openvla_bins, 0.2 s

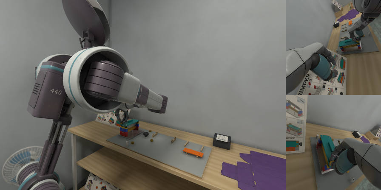R -185 224 1245, -5 98 17, 96 0 28, 2, tips 20 50 149, 33 70 152, 9 75 154. L -355 47 1451, -4 99 14, -100 -5 5, 20, tips 21 -38 153, 30 -79 155, 6 -78 154. Camera 550, 4 -99 -14

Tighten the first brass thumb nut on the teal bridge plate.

128 127 128 130 185 141 0 128 128 128 128 128 128 128 128 128 128 128 128 128 128 128 44 128 128 128 128 128 128 128 128 128
